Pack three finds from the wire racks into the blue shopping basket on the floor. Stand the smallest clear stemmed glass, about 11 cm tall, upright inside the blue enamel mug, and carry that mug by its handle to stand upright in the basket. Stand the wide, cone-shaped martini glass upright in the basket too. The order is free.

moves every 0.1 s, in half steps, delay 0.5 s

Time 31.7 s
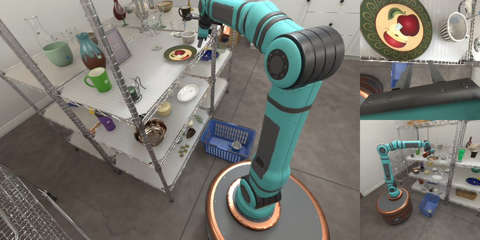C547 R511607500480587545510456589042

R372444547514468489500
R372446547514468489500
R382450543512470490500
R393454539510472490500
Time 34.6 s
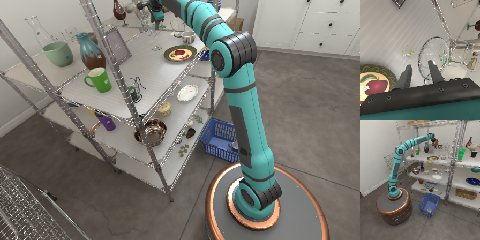C547 R451591528471582550460442571042

R500496498502500500460
R499496496500500500462
R501496496500500500500
hold
hold
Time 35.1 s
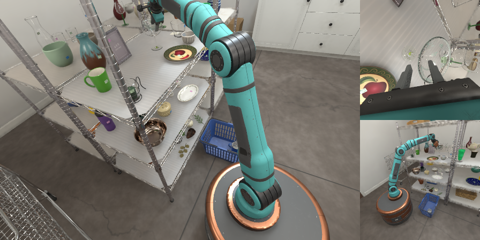C547 R451592528471582550460442571042

R502486498
R502468498
R502448498
R501434496
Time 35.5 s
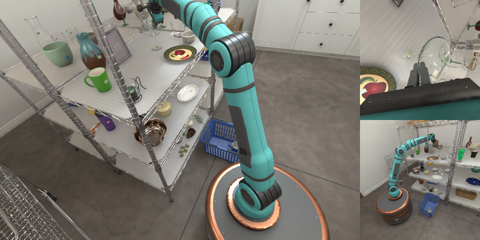C547 R451592528471581551460442571005

R505430493
R514436489
R531450478
R551468467502502502500
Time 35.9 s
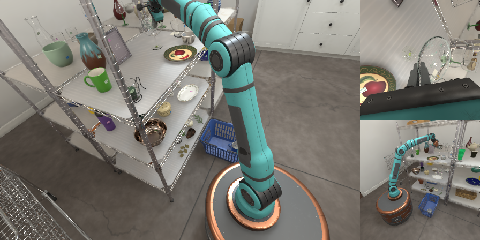C547 R451587528472582550460442571005

R575482452
R597492440502504500500
R613494429500504500500
R621494424500504500500
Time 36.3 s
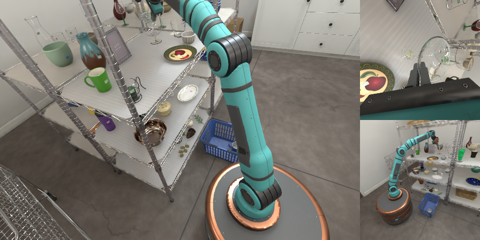C547 R453579527472582550460442571005

R626496421500504500500
R626496421500506500500
R628496419
R628496419500506498500
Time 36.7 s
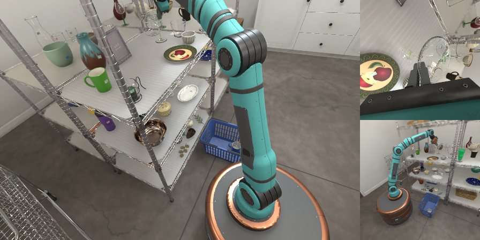C547 R466578520472581551461442571005

R628496421
R626496421502504500500
R626498421502504500500
R628500421500506500500
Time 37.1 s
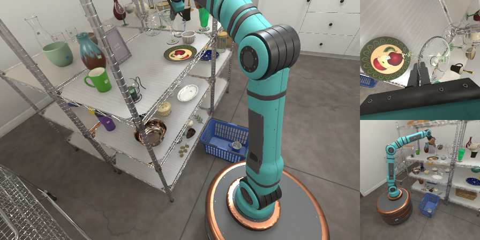C547 R485578508473581552463442572005

R628504421
R629510423500504500500
R627520425
R625530427502504500500
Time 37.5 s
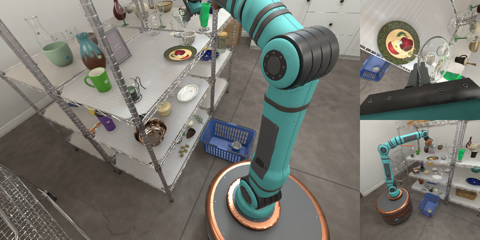C547 R505578496474581553464441573005

R622546432
R619560438
R612574446
R603588451500500498500
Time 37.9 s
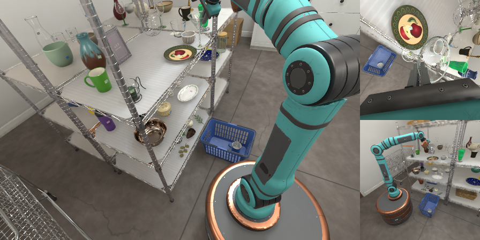C547 R528580482475581553466441574005

R593602461500498498500
R582614469
R571622479500496500500
R562628485500496500500
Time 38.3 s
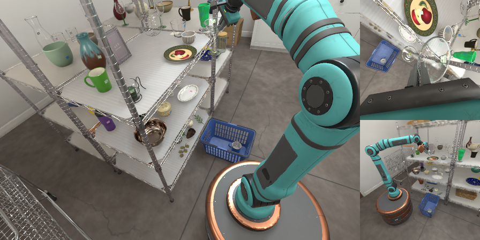C547 R544589474476581553467441574005

R552634493500496500500
R542638499500496498500
R533640504500494498500
R530640507
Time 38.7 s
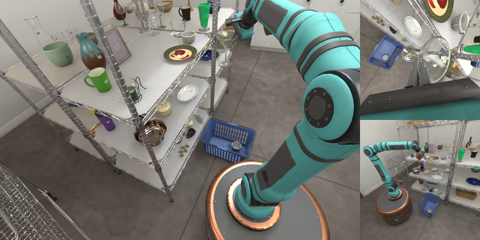C547 R559609469475581553466441573005

R524640510500494500500
R524640510500494500500
R524640510500494500500
R522642510502494500500
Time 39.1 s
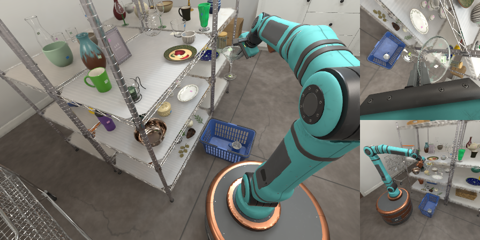C547 R566631469474581552463442573005

R522642512502494500500
R522642512500494500500
R524640512500494500500
R522640510500494500500
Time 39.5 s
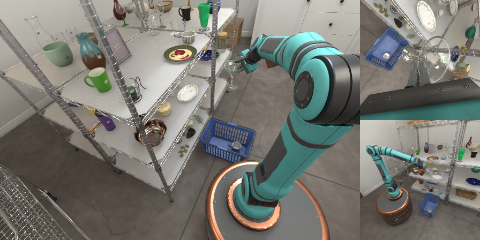C547 R569651471472581551461442572005

R522640510500494500500
R524640512500494500500
R522642512500494500500
R522642512502494500500
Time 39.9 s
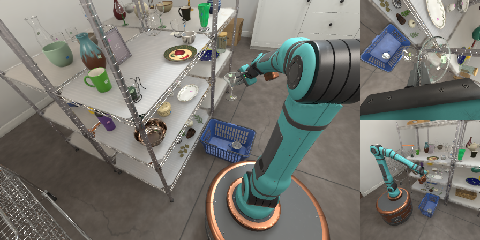C547 R573677474470581550458442570005

R516642511502494500500
R510642512
R501640516500496500500
R489640518
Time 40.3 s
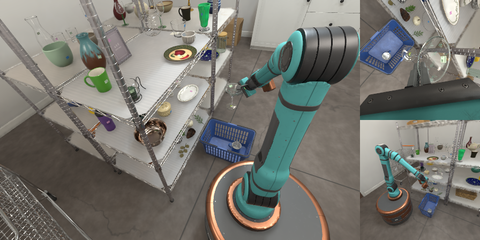C547 R576697476469581549456442569005

R475638521
R463636521
R449630523
R437622525500502500500
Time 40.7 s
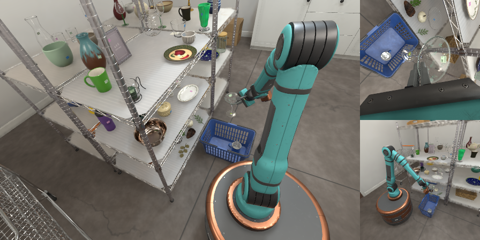C547 R578720479467581548454442567005

R431608524
R431592522500504500500
R440572517
R451552513502504502500
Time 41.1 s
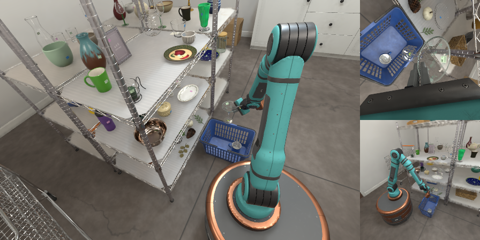C547 R573742482467581548454442567005

R465532508
hold
hold
R498498500
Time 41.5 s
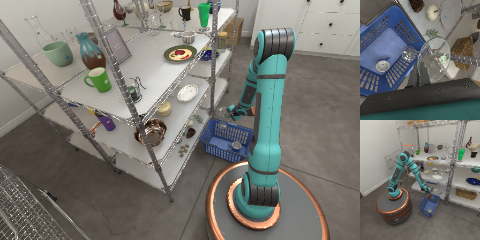C547 R561760486468582548455442568005

hold
hold
hold
hold
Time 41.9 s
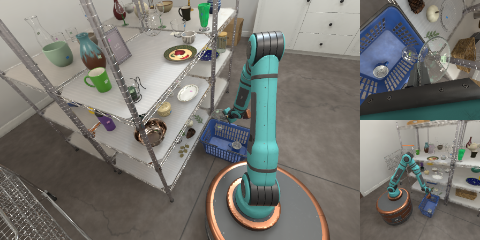C547 R558763487468581549456442568005

hold
R500494502
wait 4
R502520498
R504546497
R506580499
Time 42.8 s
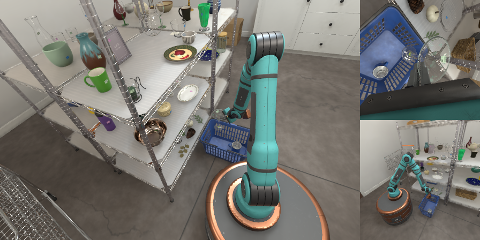C547 R558763488468581549456442568005

R506604499
R504622499
R504634497
R502642498
R502644498
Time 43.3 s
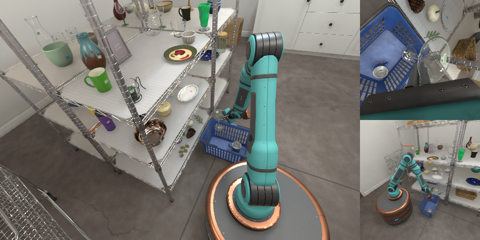C547 R558767488468581549456442568005

R502644498
R501640496
R502628498
R500614498
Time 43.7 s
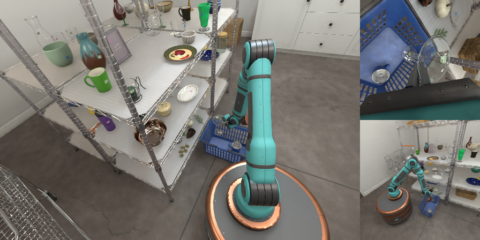C547 R558787488468581549456442568005

R500590498
R500568498
R500548498
R502534498
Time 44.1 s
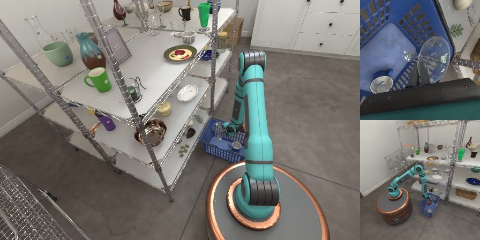C547 R559813488468581549456442568005

hold
hold
R500500500
hold
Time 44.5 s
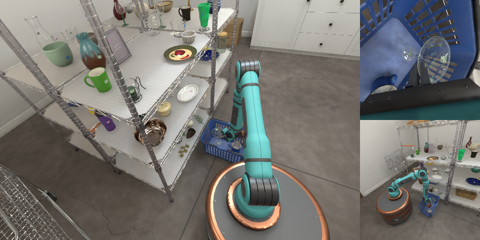C547 R559825488468581549456442568005

hold
R498502500500500498540
R500502500500500498540
R500500500500500498540
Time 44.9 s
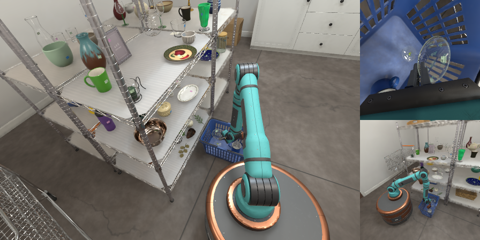C547 R559828488468581549456441568005

R500496500500500500529
hold
hold
R504486497
R506468491
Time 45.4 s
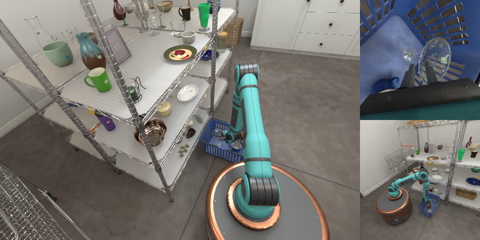C547 R559829488468581549456442568048

R511442484
R514418477
R513396479
R509378484
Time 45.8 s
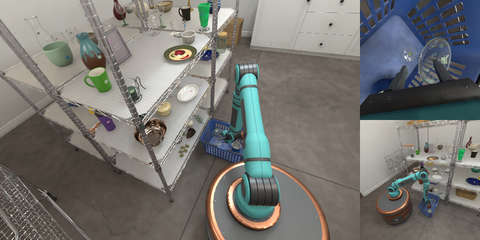C547 R559829488468581549456442568066

R506368491
R503362495
R502362502
R500364502
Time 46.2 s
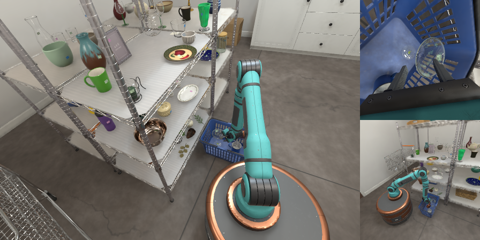C547 R561816485468581549456442568066

R500374502
R500388502
R500408502
R500428502
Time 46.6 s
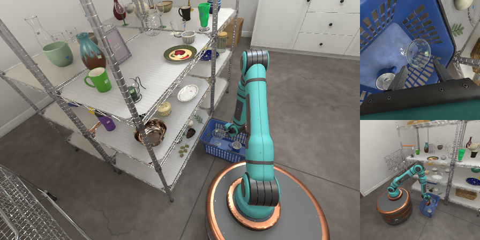C547 R561797484468581549456442568066

R500450500
hold
hold
R500494500
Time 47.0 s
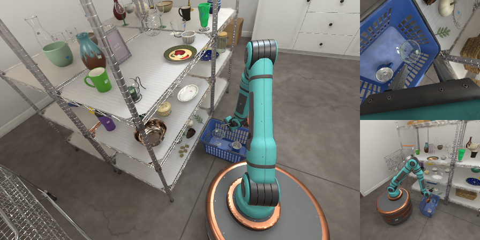C547 R561779484469581549456442568066

hold
hold
hold
hold
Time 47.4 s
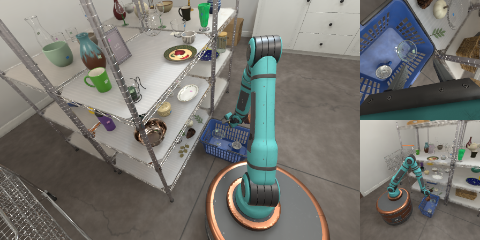C547 R561773485468581549456442568066

hold
hold
hold
hold
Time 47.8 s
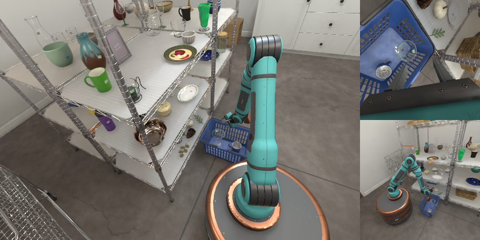C547 R561773485468581549456442568066

hold
hold
hold
hold
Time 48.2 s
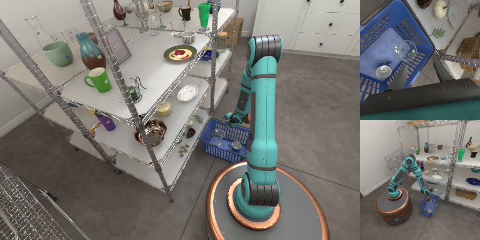C547 R561773485468581549456442568066

done
